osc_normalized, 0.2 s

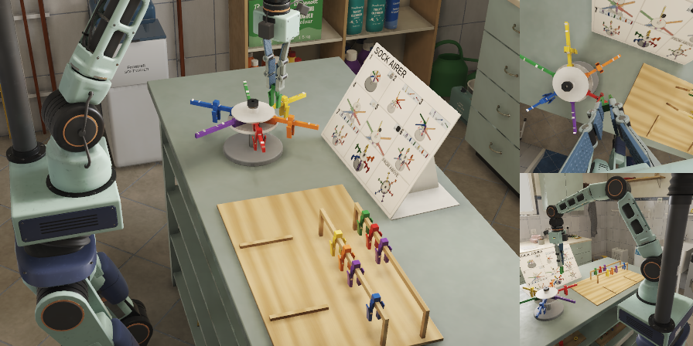R 524 179 1116, 0 -1 -100, 60 -80 0, 14. Base. Camera 7 -1444 1980, 24 80 -55, 96 -28 0

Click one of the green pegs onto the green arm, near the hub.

[-0.012, 0.360, -0.005, 0.009, 0.004, 0.397, 1.00, 0.000, 0.000, 0.000]
